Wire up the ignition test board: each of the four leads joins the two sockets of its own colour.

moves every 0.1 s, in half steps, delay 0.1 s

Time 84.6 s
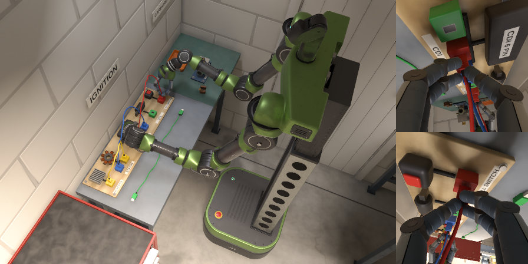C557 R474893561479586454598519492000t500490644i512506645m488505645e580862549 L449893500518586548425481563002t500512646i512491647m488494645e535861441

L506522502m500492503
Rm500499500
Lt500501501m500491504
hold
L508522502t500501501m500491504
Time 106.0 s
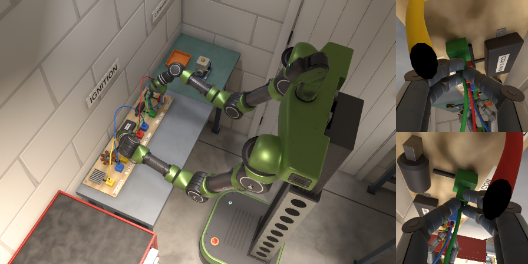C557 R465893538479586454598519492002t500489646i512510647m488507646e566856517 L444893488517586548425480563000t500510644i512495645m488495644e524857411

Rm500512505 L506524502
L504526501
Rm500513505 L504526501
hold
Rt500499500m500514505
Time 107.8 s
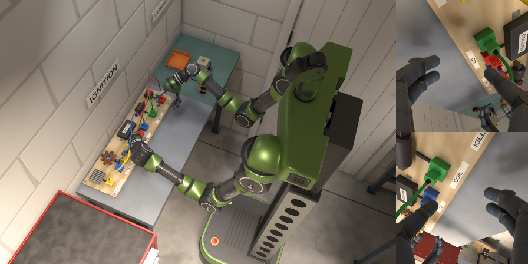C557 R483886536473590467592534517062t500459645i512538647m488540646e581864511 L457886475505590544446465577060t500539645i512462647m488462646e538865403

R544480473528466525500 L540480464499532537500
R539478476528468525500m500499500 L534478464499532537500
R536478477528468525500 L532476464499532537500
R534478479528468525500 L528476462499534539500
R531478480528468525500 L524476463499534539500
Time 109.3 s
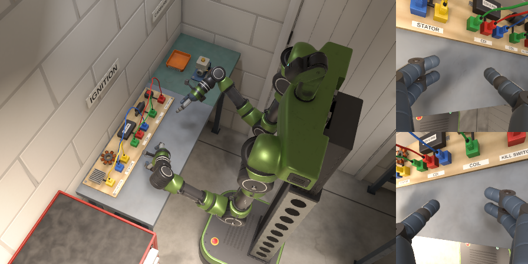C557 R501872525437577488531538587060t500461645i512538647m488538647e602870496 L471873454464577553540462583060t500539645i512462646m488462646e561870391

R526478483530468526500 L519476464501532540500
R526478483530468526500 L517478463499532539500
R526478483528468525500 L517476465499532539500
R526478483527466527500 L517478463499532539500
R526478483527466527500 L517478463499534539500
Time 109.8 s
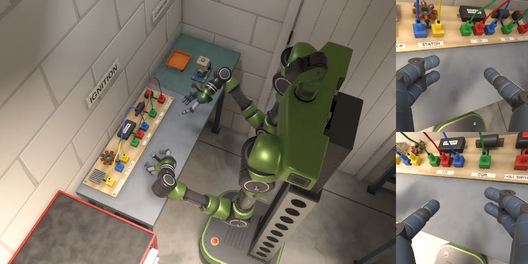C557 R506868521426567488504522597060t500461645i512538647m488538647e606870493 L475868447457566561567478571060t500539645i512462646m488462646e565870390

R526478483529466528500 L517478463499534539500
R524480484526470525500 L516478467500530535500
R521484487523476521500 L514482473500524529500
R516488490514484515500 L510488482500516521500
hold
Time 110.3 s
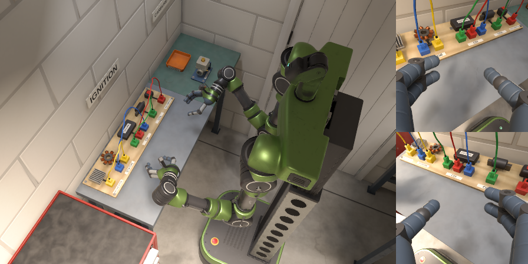C557 R510864518419556483481503598060t500461645i512538647m488538647e608870491 L478863441455556570583497556060t500539645i512462646m488462646e566870389

R503496497503496503500 L504496495
hold
hold
hold
hold
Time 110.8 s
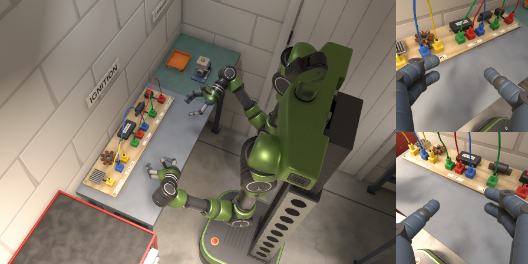C557 R511863518418554482479500598060t500461645i512538647m488538647e609870491 L478863440455554571584500553060t500539645i512462646m488462646e566870389

hold
hold
hold
hold
hold
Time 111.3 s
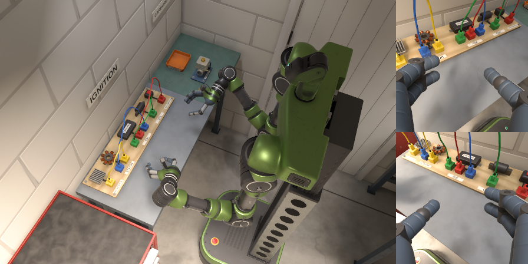C557 R511863518418554482479500598060t500461645i512538647m488538647e609870491 L478863440455554571584500554060t500539645i512462646m488462646e566870389

hold
hold
hold
hold
hold
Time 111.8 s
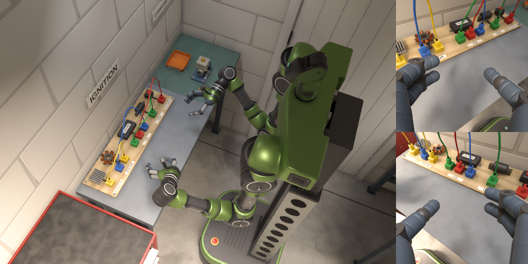C557 R511863518418554482479500598060t500461645i512538647m488538647e609870491 L478863440455554571584500554060t500539645i512462646m488462646e566870389

done
